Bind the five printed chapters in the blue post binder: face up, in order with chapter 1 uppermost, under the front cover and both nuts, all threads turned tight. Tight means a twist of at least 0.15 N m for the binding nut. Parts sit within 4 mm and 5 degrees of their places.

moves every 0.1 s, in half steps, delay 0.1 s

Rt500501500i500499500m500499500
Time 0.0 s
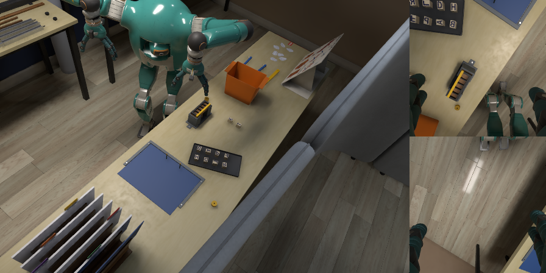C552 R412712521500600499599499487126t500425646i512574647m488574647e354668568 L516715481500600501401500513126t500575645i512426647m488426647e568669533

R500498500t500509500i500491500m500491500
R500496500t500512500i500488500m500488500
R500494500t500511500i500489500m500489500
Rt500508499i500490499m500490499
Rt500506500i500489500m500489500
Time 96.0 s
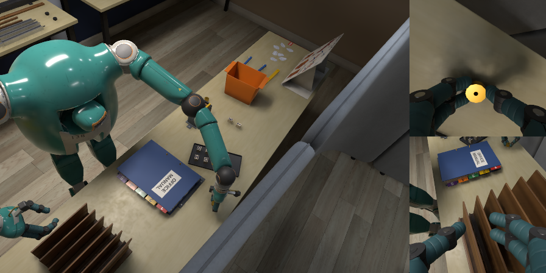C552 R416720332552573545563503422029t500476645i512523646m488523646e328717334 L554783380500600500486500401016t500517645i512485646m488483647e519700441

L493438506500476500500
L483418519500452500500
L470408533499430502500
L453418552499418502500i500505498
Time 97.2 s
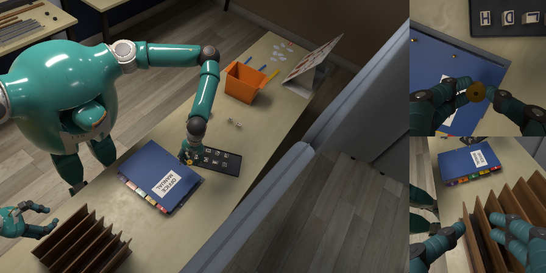C552 R416720332552572545563503422029t500476645i512523646m488523646e328717334 L521756415501600499598499480015t500517645i512485646m488483646e530673484

L462528538501452503500
L482520516499474502500
L496506505
L500500500502498501500
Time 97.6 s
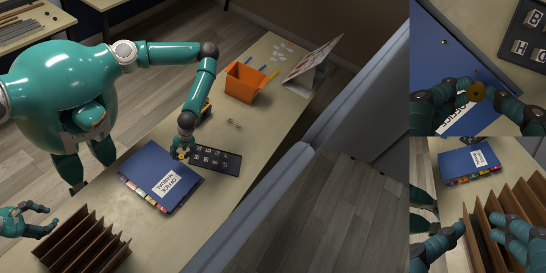C552 R416720332552573545562503422029t500476645i512523646m488523646e328717334 L514761423500600499600500509015t500517645i512485646m488483646e529674490

L500500500502500501500
hold
L500504500
L500526504
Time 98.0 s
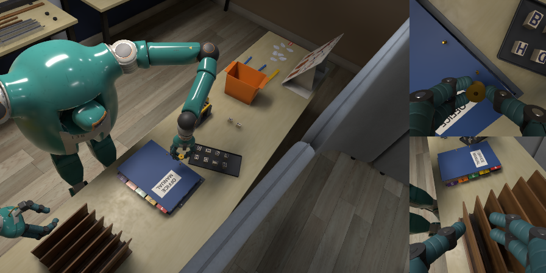C552 R416720332552573545563503422029t500476645i512523646m488523646e328717334 L514761423500600500600500510015t500517645i512485646m488483646e529674490

L501550507
L502554505e503520488
L501542503500496500500
L500526500498478499500
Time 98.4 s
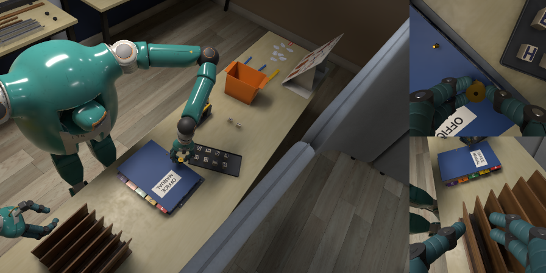C552 R416720332552573545562503422029t500476645i512523646m488523646e328717334 L514770424500600500600500510015t500517645i512485646m488483646e530677489

L500516500500458500500
L499508502500442500500
L499506502500434500500
L499506502500434500500
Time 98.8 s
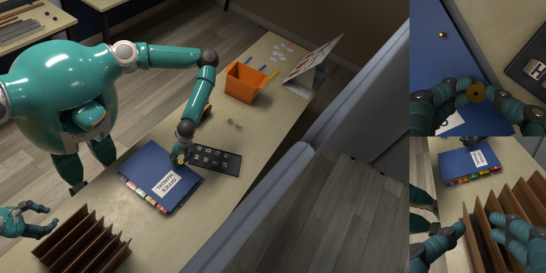C552 R416719332552573545563503422029t500476645i512523646m488523646e328717334 L514773424500600500590500543015t500517645i512485646m488483646e530680488

L498506499500438500500
L498504499500448500500e501500498
L500504500500462500500
L500502500500480500500t500493497i500504498m500506498
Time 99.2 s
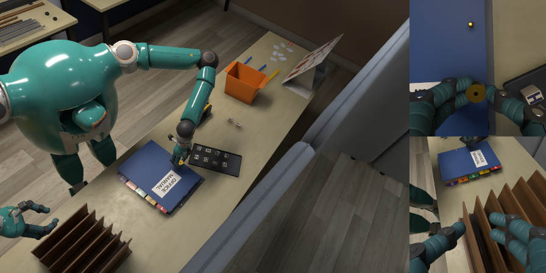C552 R416720332552573545563503422029t500476645i512523646m488523646e328717334 L514775424500600500565500576015t500517645i512485646m488483646e530681488

L500502500t500492497i500505498m500507498
L500502500500498500500t500491496m500508497
Lt500490496i500506498m500509497
hold
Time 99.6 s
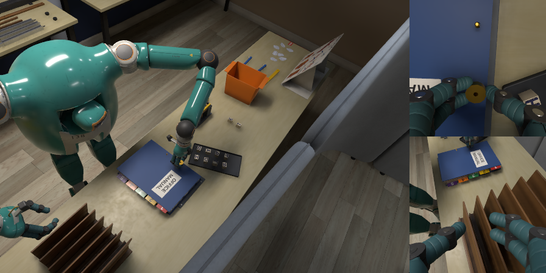C552 R416720332552573545563503422029t500476645i512523646m488523646e328717334 L513775424500600500560500580016t500517645i512486646m488483646e530681488

L500502500500508500500t500487495i500507497m500511496
L501502498500550500500t500481491i500512495m500516494
L501500498500594500500t500480491i500513495m500517494
L501500498500614500500i500514495m500516494e501490494
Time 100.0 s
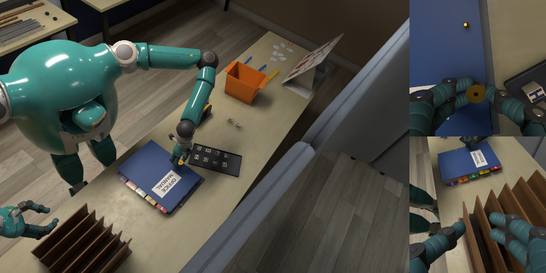C552 R416720332552573545563503422029t500476645i512523646m488523646e328717334 L514775424500600500579500562014t500516645i512486646m488484646e530681488

L502500496500618500500
L502500496501620498500
L501500498501620498500
L499500497500620500500e500490491
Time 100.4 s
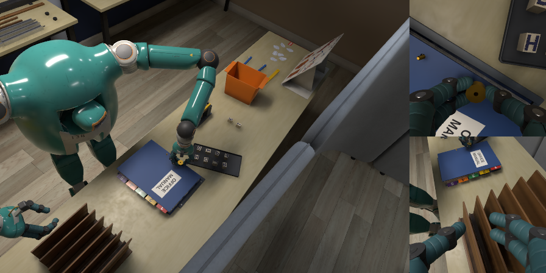C552 R416720332552573545563503422029t500476645i512523646m488523646e328717334 L514775424500600500598500478014t500516645i512486646m488484646e530680487

L499500497500620500500
L499500497500620500500t500486494i500509497m500511496
L497500497500620500500t500484493i500510496m500512495
L496500498500620500500t500482492i500512495m500514495e501492492
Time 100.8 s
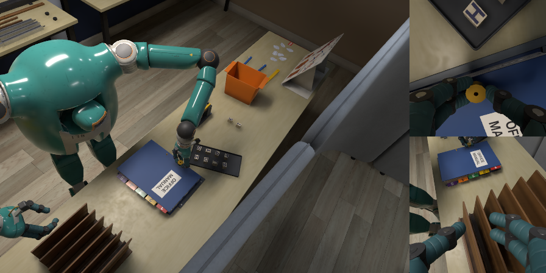C552 R416720332552573545562503422029t500476645i512523646m488523646e328717334 L514775423500600500544500410014t500516645i512486646m488484646e530679486

L496500498500620500500t500480491i500514494m500516494
L496500498498620499500
L497500501498620499500e499492497
L497500501501620498500
